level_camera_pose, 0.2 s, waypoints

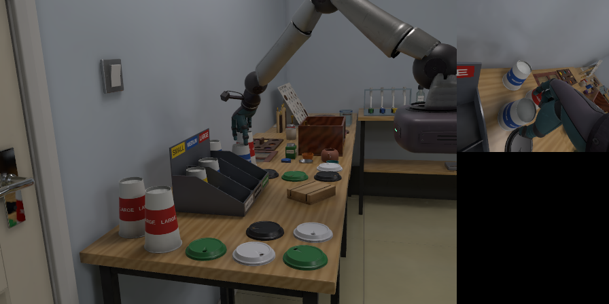R 29 294 1472, 0 100 0, -38 -1 93, 53, tips 15 0 124, 15 93 125, 6 43 74, -10 41 66, -21 39 59. Base. Camera 427, -1 22 97, 100 5 0
R507574618500600500462499593053t500500500i500500500m500500500r500500500l500500500 B500500500

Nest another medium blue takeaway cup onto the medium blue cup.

R507579618500600500462500593044t500505500i500494500m500500499
